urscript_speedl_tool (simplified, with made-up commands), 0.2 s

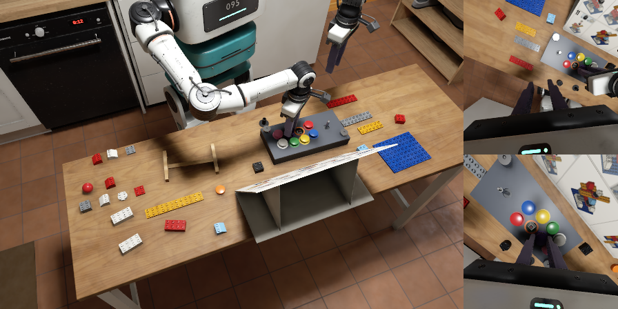R 200 976 757, -1 100 -1, -53 -1 -85, 31. L 336 814 903, 0 100 0, -61 0 -80, 37. Base. Camera 1046, -1 83 55, 100 1 0

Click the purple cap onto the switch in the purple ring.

right: speedl(in_tool([-0.001, 0.000, 0.032, 0.00, 0.00, 0.00]), a=5)
right: rq_move(254)
left: speedl(in_tool([0.000, 0.000, 0.000, 0.00, 0.00, 0.00]), a=5)
left: rq_move(182)
set_base([0.000, 0.000, 0.00])
